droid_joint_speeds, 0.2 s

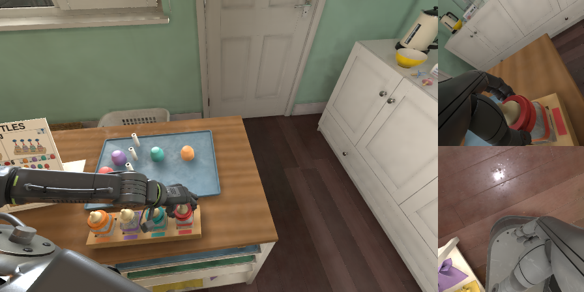R joints 0 27 -72 35 -28 11 -128, 181 -242 505, 47 68 -56, -40 -40 -83, 81, tips 13 -10 103, 18 89 104, 3 90 105, -11 90 102, -24 88 86. L joints 23 78 -67 128 33 -30 28, 347 235 868, 1 0 -100, -76 65 -1, 47, tips 13 -9 104, 20 -68 105, 5 -68 106, -9 -36 47, -18 -35 43. Torso joints 800. Base. Head 22 48. Camera 124 30 1469, 62 25 -74, 38 -93 0

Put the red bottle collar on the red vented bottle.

[0.00, 0.00, 0.00, 0.00, 0.00, 0.00, 0.00, 0.00, 0.000, 0.000, 0.000, 0.000, 0.000, 0.000, 0.000, 0.000, 0.000, 0.000, 0.000, 0.000, 0.000, 0.000, 0.000, 0.24, 0.01, -0.20, -0.12, 0.64, 0.19, -0.85, 0.61, 0.001, 0.001, -0.005, 0.000, 0.000, 0.000, 0.000, 0.000, 0.000, 0.000, 0.000, 0.000, 0.000, 0.000, 0.000, 0.000, 0.000, 0.000, 0.00, 0.00, 0.00]
